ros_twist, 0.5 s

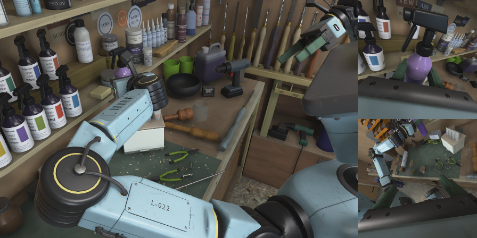R 355 -49 512, -1 79 -61, 84 -32 -43, 110. L 548 382 408, 94 22 -26, 23 -97 0, 47. Camera -180 457 780, 76 -28 -58, -32 -95 3

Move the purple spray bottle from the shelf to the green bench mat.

right_twist: {linear: {x: 0.000, y: 0.000, z: 0.000}, angular: {x: 0.00, y: 0.00, z: 0.00}}
right_gripper: {position: 0.110}
left_twist: {linear: {x: -0.034, y: -0.113, z: -0.057}, angular: {x: 0.00, y: 0.00, z: -0.71}}
left_gripper: {position: 0.038}
